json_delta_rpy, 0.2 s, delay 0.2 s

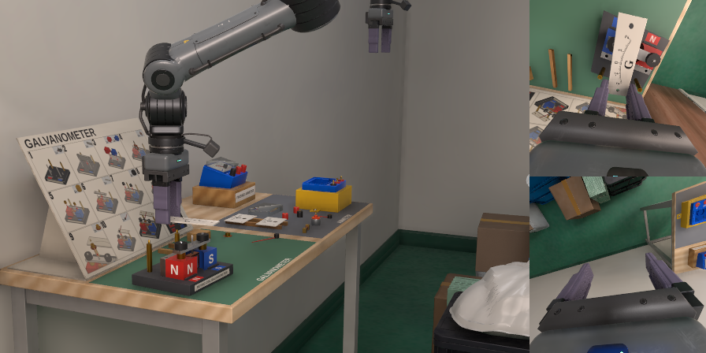R 392 -525 427, 0 0 -100, 0 100 0, 94. L 371 604 121, 0 0 -100, -18 98 0, 33. Base. Camera -482 1720 452, 49 -85 -18, -87 -50 1

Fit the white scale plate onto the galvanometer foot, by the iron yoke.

{"left": {"position": {"x": 1.3, "y": 15.3, "z": 0.5}, "rotation": {"roll": -0.1, "pitch": 0.0, "yaw": 18.6}, "grip": 0.00}}
